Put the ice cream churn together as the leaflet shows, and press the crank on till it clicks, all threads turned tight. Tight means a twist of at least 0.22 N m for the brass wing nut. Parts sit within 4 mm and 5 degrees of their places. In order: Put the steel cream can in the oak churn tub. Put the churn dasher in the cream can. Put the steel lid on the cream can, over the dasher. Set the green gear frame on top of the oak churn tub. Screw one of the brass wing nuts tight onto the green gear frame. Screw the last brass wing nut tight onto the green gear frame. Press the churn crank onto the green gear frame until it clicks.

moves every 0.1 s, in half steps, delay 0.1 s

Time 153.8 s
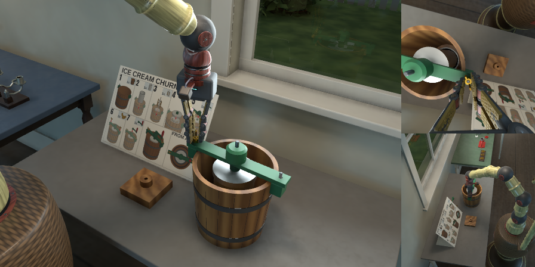C535 R501633449500600501407499538015e423505410

R498494500500616500500
R498494500500618500500
R498494500500618500500
R498494500500616500500
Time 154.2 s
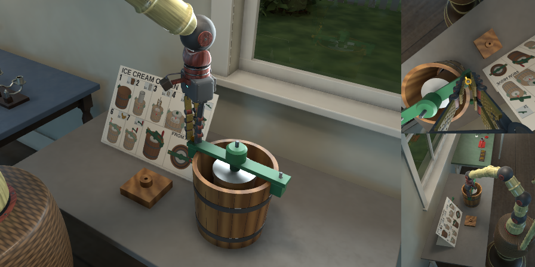C535 R501633449499600500466500594015e423505410

R498494500500616500500
R498494500500616500500
R498494500500616500500
R498494500500616500500
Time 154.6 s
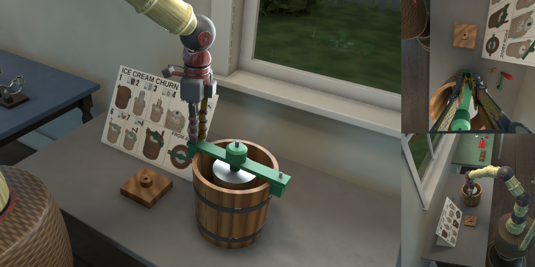C535 R501633450499600500548500588015e423504410

R498494500500616502500
R498494500500616502500
R498496500500616500500
R498496500500614500500
